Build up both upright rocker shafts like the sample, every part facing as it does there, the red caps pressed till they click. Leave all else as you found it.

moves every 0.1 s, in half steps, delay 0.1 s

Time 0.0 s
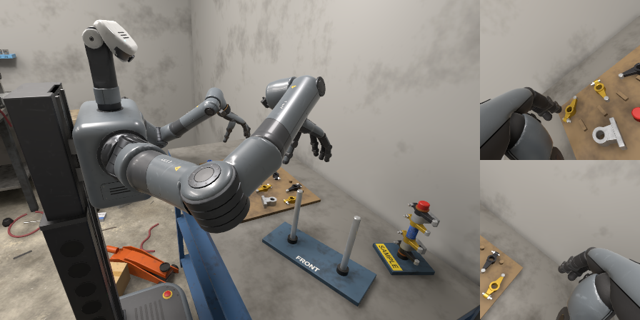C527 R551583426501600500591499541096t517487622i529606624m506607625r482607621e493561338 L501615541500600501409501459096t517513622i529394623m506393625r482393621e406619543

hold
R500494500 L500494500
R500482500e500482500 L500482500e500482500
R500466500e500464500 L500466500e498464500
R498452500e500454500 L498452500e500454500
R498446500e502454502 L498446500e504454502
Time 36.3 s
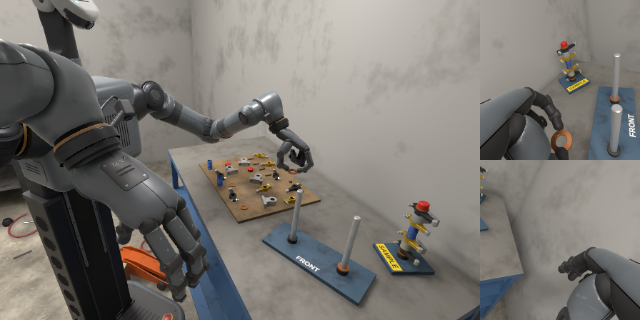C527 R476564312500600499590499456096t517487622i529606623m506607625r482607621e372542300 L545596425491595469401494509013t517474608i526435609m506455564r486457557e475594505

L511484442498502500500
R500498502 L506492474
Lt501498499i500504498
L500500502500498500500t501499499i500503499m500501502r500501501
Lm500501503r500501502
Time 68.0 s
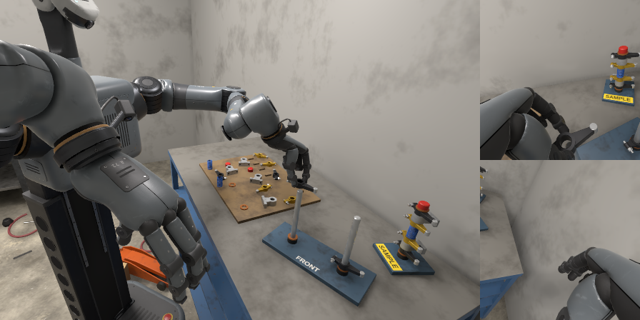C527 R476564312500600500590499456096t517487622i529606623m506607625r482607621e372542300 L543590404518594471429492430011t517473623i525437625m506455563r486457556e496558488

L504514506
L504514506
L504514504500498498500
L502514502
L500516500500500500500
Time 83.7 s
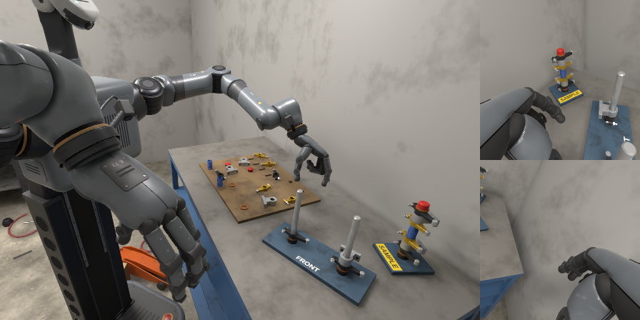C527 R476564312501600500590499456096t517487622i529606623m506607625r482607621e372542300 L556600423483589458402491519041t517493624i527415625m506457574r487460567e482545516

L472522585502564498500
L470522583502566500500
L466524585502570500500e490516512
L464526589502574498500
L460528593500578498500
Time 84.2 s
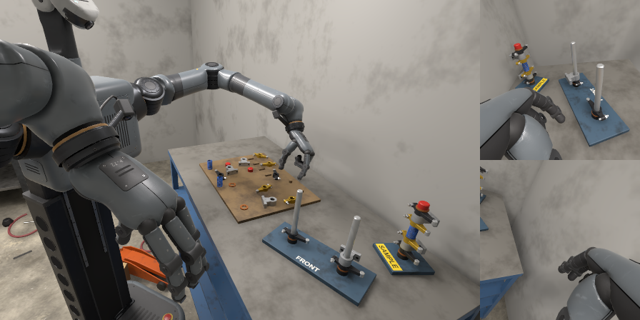C527 R476564312501600500590499456096t517487622i529606623m506607625r482607621e372542300 L546606447464591478432491573041t517493624i527415625m506457574r487460567e475543523

R500500502 L458526595500580498500
L456528595500578498500
L454530595500578498500
L452530595502578498500
L452530595502578498500
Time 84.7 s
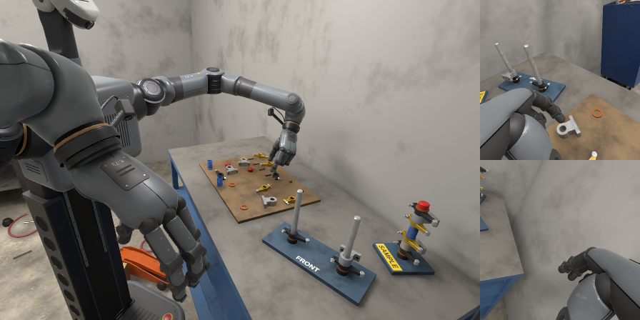C527 R476564312500600500590499456096t517487622i529606623m506607625r482607621e372542300 L534613473461592506498492600041t517493624i527415625m506457574r487460567e475548524

L450530595500578498500
R500500498 L450528595500580498500e496490504
L450528597500580498500
L448528599500580500500
R498500500 L446530599498578500500
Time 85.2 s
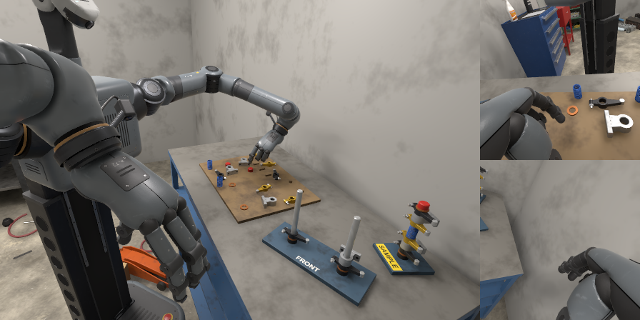C527 R476564312500600500590499456096t517487622i529606623m506607625r482607621e372542300 L522620500478593529565492576041t517493624i527415625m506457574r487460567e473547526

L448528599498576500500
L452524589500568500500
L465518567500550500500
L477512544500534500500
L490506520
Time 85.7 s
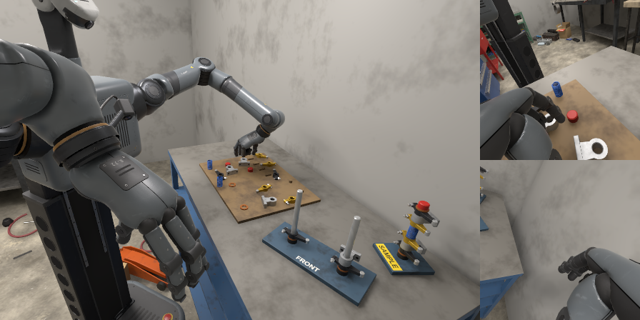C527 R476564312500600500590499456096t517487622i529606623m506607625r482607621e372542300 L511627522498594534596492527041t517493624i527415625m506457574r487460567e464540531

L498502506500504500500
hold
hold
L498516518t500498500i500503500
L499534534t500493500i499509500
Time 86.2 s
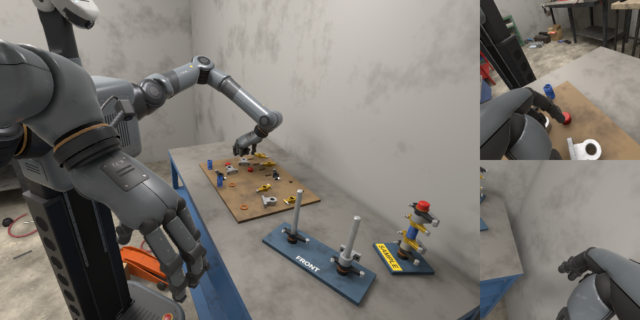C527 R476564312500600500590499456096t517487622i529606623m506607625r482607621e372542300 L511627524499594534597492523041t517493624i527415625m506457574r487460567e463539531

L501544540t500495500i500506500
L501546534t500496500i500504500r500500499
R502500502 L498540522500498500500t500502500i500502500r500500501
L498530508t500498500i500503500r500500501
L500516500t500497500i500503500
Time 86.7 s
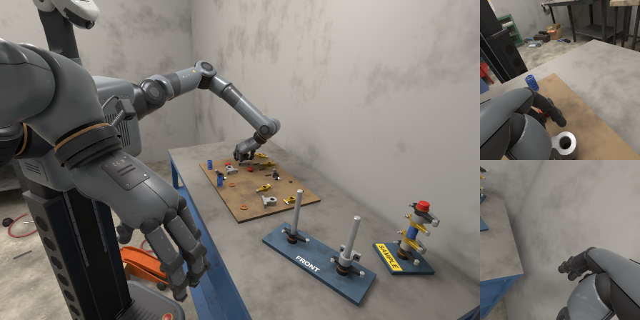C527 R476564312500600500590499456096t517487622i529606623m506607625r482607621e372542300 L510639532498594534597493524032t517488624i526422625m506457574r487460567e465544531

R498500498 L500506498t500496500
Lt500499500i500502500r500500499
Lt500492499i499509498m500500499r500500498
Lt500498500i500503500m500499501r500500499
Lt500496500i500504500
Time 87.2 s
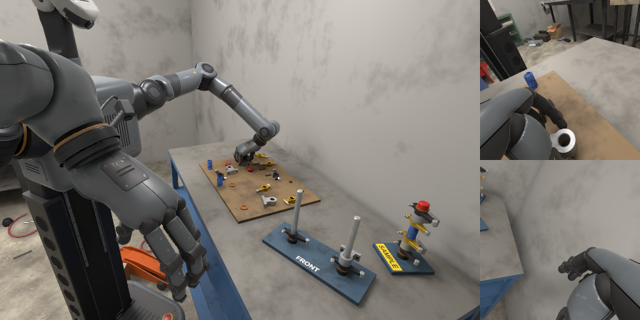C527 R476564312500600500590499456096t517487622i529606623m506607625r482607621e372542300 L510640532499594534597493524022t517482623i526430624m506457574r487460566e465545531

Lt500496500i500503501m500500501r500500501
Li500504500
Lt500495500i500505500
Lt500496500i500505500
Li500504499
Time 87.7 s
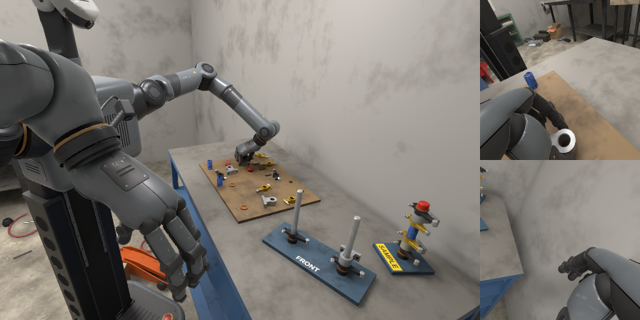C527 R476564312500600500590499456096t517487622i529606623m506607625r482607621e372542300 L510640532499594534597493524016t517477624i525433625m506456575r487460567e465545531

Lt501489497i499511496m500500497r500500497
Lt502482495i499517493
Lt502481495i499518494m500500497r500500497
L500496500t503481495i499518494m500500497r500500497
L500484500t503487497i499512496m500500497r500500497
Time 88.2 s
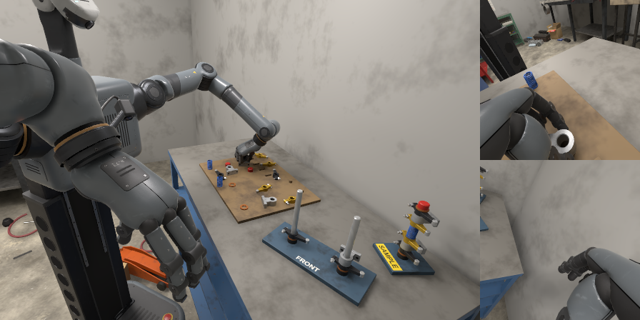C527 R476564312500600500590499456096t517487622i529606623m506607625r482607621e372542300 L510640532499594534597493524013t515475623i525435624m506456572r487460564e465545531

L502466498t503492499i499508498m500500497r500500497
L506442486500494500500m500500497r500500497
L511424470500484500500m500500497
L523426440500468500500t502491498i499509497m500500497r500499497
L534438409500452500500t502489498i499511497m500500497
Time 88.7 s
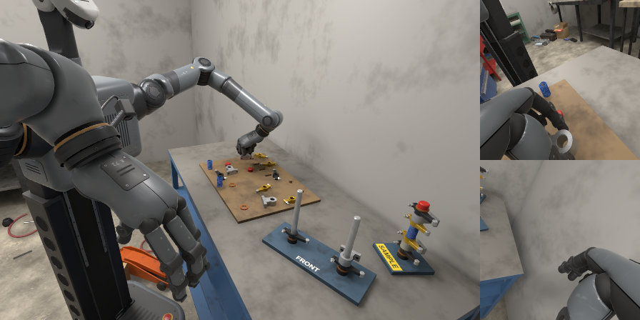C527 R476564312500600499590499456096t517487622i529606623m506607625r482607621e372542300 L512627527496594534594492532014t516476623i525435625m506456567r487460559e463540532

L542454391500442502500t503486497i499513496
L546462385500438502500t503484496i499515495m500499498r500499499
L546464383498436502500t503483495i499517494
L544464381498434500500t503481495i498519493r500499499e532512477
L544464381500434500500e526502478
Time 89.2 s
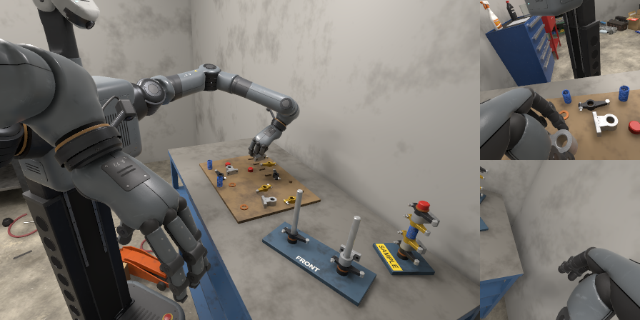C527 R476564312500600499590499456096t517487622i529606623m506607625r482607621e372542300 L523614497478594527564493577013t516475623i525435625m506455564r487458557e471545527

L544462381500436500500
L544464381498436500500
L544464383498434498500
L542464383498434498500
L542464383498434498500
